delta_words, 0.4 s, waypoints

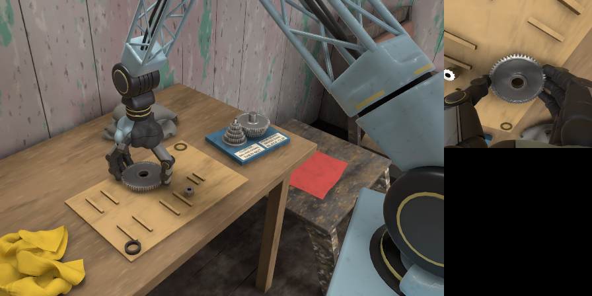R -179 690 869, -1 100 0, -94 -1 33, 106, tips 0 -66 176, 30 56 178, 0 63 178, -30 56 178. Camera 1483, 3 57 82, 100 -5 0

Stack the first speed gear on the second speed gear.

R right 2 up 11 away 2 close 15t500543494i500476497m500475499r500475498
